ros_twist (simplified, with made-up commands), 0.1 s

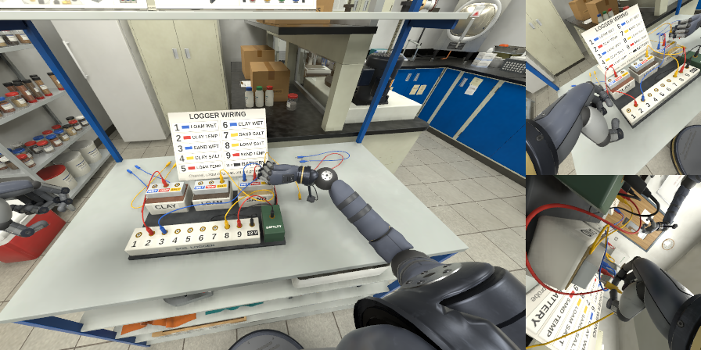R 591 -224 156, 97 24 -9, -24 97 2, 0, tips 16 36 106, 19 55 108, 7 45 63, -10 43 55, -22 42 51. L 499 298 243, -17 -30 -94, -86 51 -1, 14, tips 17 -27 107, 17 -68 108, 6 -43 74, -10 -41 66, -21 -39 60. Base. Head -22 42. Camera 128 -32 570, 69 -28 -67, -38 -92 0

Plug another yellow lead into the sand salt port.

right_twist: {linear: {x: 0.003, y: 0.007, z: -0.034}, angular: {x: 0.00, y: 0.00, z: 0.00}}
right_gripper: {position: 0.000}
right_thumb: {thumb_x: 0.000, thumb_y: 0.000, thumb_z: 0.000}
right_index: {index_x: 0.000, index_y: 0.000, index_z: 0.000}
right_middle: {middle_x: 0.000, middle_y: 0.000, middle_z: 0.000}
right_ring: {ring_x: 0.000, ring_y: 0.000, ring_z: 0.000}
right_little: {little_x: 0.000, little_y: 0.000, little_z: 0.000}
left_twist: {linear: {x: 0.000, y: 0.000, z: 0.000}, angular: {x: 0.00, y: 0.00, z: 0.00}}
left_gripper: {position: 0.014}
left_thumb: {thumb_x: 0.000, thumb_y: 0.000, thumb_z: 0.000}
left_index: {index_x: 0.000, index_y: 0.000, index_z: 0.000}
left_middle: {middle_x: 0.000, middle_y: 0.000, middle_z: 0.000}
left_ring: {ring_x: 0.000, ring_y: 0.000, ring_z: 0.000}
left_little: {little_x: 0.000, little_y: 0.000, little_z: 0.000}
cmd_vel: {linear: {x: 0.000, y: 0.000}, angular: {z: 0.00}}
head: {pan: 0.00, tilt: 0.00}
